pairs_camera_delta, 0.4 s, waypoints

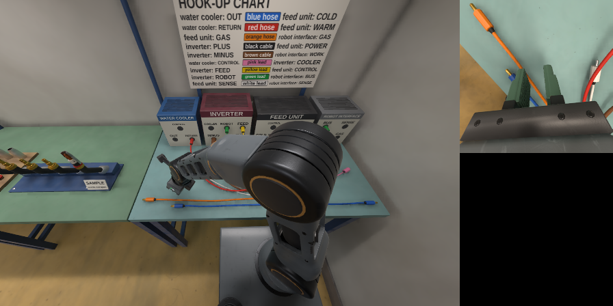R -201 128 612, -36 46 81, 43 -69 58, 24. Base. Camera 628, 0 -65 -76

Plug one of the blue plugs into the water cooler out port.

position x=-2 y=+58 z=-18 rotation rx=+0.0 ry=-17.0 rz=-20.1 | base forward=+0 left=+0 turn_left=+0.0
